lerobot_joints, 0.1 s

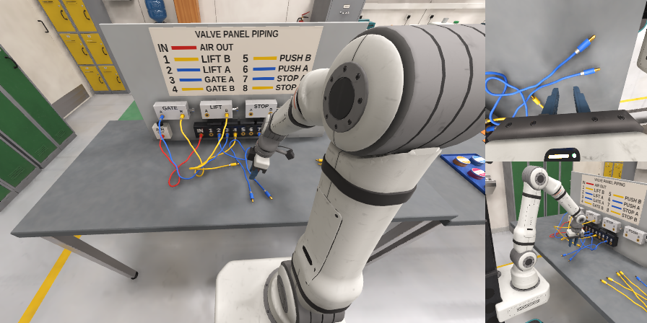R joints -3 7 128 22 44 -94, 442 80 79, 4 26 -96, -99 15 0, 28. Torso joints 405. Base. Head -3 46. Camera 5 145 597, 70 -4 -72, -6 -100 0
{"j1.pos": -3.3, "j2.pos": 6.6, "j3.pos": 128.0, "j4.pos": 21.8, "j5.pos": 44.3, "j6.pos": -93.5, "grip.pos": 26, "t1.pos": 404.6, "forward.pos": 0.0, "left.pos": 0.0, "turn_left.pos": 0.0, "pan.pos": -3.5, "tilt.pos": 45.8}

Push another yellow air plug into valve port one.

{"j1.pos": -6.9, "j2.pos": 14.8, "j3.pos": 118.3, "j4.pos": 18.0, "j5.pos": 47.5, "j6.pos": -98.2, "grip.pos": 26, "t1.pos": 404.6, "forward.pos": 0.1, "left.pos": 0.0, "turn_left.pos": 0.0, "pan.pos": -3.5, "tilt.pos": 45.8}
